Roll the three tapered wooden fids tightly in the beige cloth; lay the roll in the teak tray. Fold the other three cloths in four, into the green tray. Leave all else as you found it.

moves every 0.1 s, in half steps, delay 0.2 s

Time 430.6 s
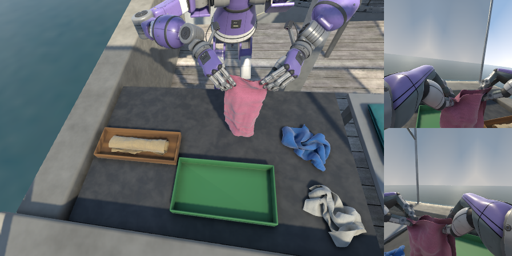C558 R518628371562570464494458410000t514540625i520551626m504550625r488547622e434622460 L545628370424561476505542590000t514461625i523450626m505450626r487453621e632585453

hold
hold
hold
hold
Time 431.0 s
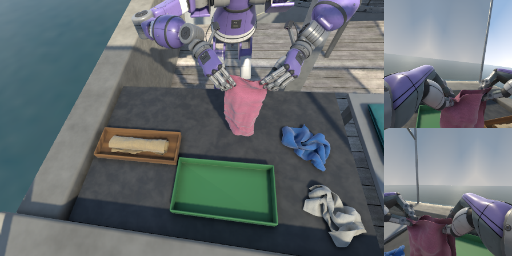C558 R518628371562570464494458410000t514540625i520551626m504550625r488547622e434622460 L545628370424561476505542590000t514461625i523450626m505450626r487453621e632585453

hold
hold
hold
hold
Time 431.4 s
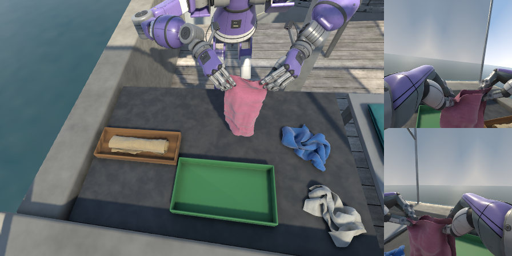C558 R518628371562570464494458410000t514540625i520551626m504550625r488547622e434622460 L545628370424561476505542590000t514461625i523450626m505450626r487453621e632585453

hold
hold
hold
hold
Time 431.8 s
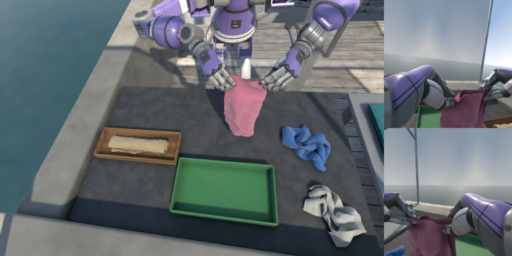C558 R518628371562570464494458410000t514540625i520551626m504550625r488547622e434622460 L545628370424561476505542590000t514461625i523450626m505450626r487453621e632585453

hold
hold
B501499500
B503499499
B504498499
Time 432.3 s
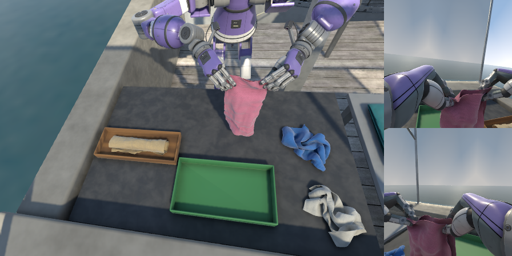C558 R518628371562570464494458410000t514540625i520551626m504550625r488547622e434622460 L545628370424561476505542590000t514461625i523450626m505450626r487453621e632585453

B505497499
B505497499
B506497498
B508496498
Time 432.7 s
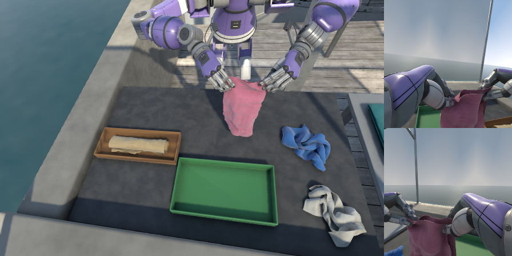C558 R517628370562570463494458410000t514540625i520551626m504550625r488547622e433622459 L544628368424561476506542590000t514461625i523450626m505450626r487453621e630585451

B509495498
B510495498
B510495498
B511494498
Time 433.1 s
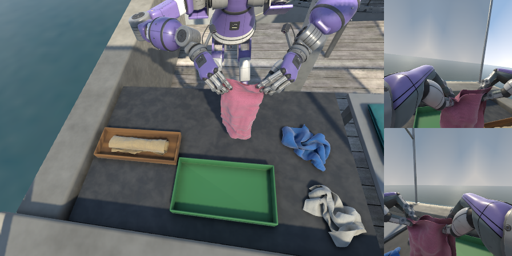C558 R514628367562570463494458410000t514540625i520551626m504550625r488547622e431622456 L541628365424561477506542590000t514461625i523450626m505450626r487453621e628585447

B511494497
B512493497
B513493497
B514493497
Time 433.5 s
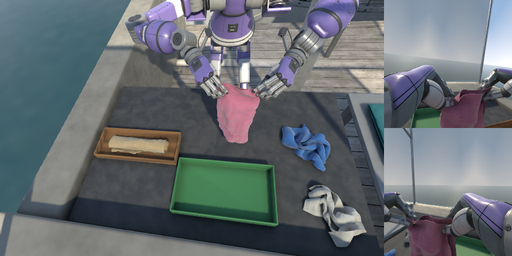C558 R510628363561570463493458410000t514540625i520551626m504550625r488547622e428622453 L537628361424561477507542590000t514461625i523450626m505450626r487453621e625585442

B514493496
B514492496
B515492497
B515492497
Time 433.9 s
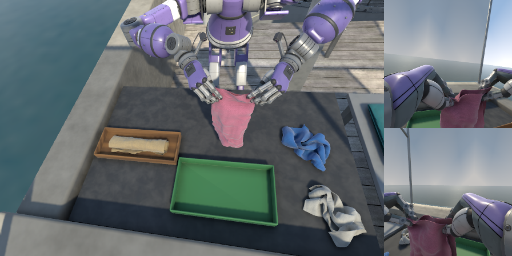C558 R505628358561570462492458410000t514540625i520551626m504550625r488547622e423622448 L532628355424561478508542590000t514461625i523450626m505450626r487453621e621585436

B515492497
B515492496
B516492496
B515492496
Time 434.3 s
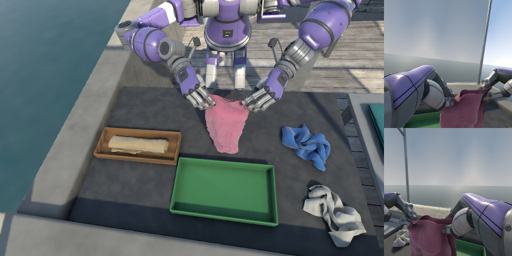C558 R499628352561570461491458410000t514540625i520551626m504550625r488547622e419622443 L527628349423561479509542590000t514461625i523450626m505450626r487453621e616585429

B515492497
B515492497
B515492497
B514492496
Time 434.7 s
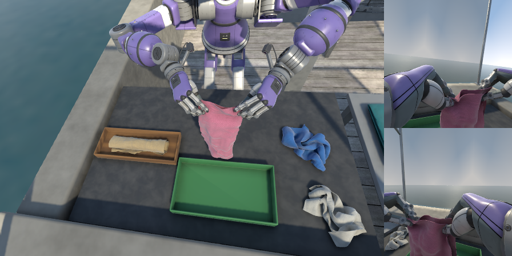C558 R494628346560570461490458410000t514540625i520551626m504550625r488547622e414622438 L521628343423561480510542590000t514461625i523450626m505450626r487453621e611585422

B514493496
B513493497
B513493498
B512494497
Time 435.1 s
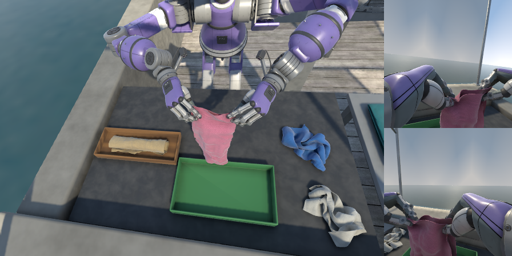C558 R488628341560570460489458410000t514540625i520551626m504550625r488547622e409622434 L515628337423561481511542590000t514461625i523450626m505450626r487453621e606585415

B512494497
B511494497
B510495498
B509495498
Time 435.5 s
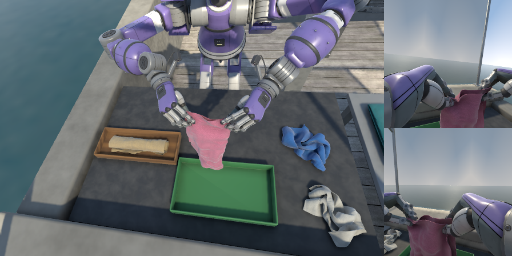C558 R483628336559570460488458410000t514540625i520551626m504550625r488547622e405622430 L510628332423561481511542590000t514461625i523450626m505450626r487453621e602585410

B508496498
B507496498
B506497499
B505497499
